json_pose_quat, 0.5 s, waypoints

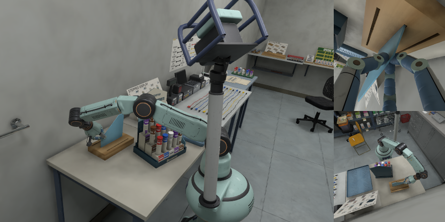R 594 109 105, -3 -67 -74, 100 -7 2, 0, tips 0 -9 146, 5 4 146, -5 4 146. Base. Camera -256 1004 853, 42 -81 -41, -86 -50 11
{"arm": {"position": [0.594, 0.109, 0.105], "rotation": [0.251, 0.684, 0.635, -0.257], "gripper": 0.000, "thumb": [0.000, -0.009, 0.146], "index": [0.005, 0.004, 0.146], "middle": [-0.005, 0.004, 0.146]}, "base": [0.000, 0.000, 0.000]}

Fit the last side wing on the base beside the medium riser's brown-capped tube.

{"arm": {"position": [0.567, 0.194, 0.210], "rotation": [0.318, 0.505, 0.777, -0.198], "gripper": 0.021, "thumb": [0.000, 0.012, 0.133], "index": [-0.018, -0.011, 0.126], "middle": [0.020, -0.011, 0.125]}}
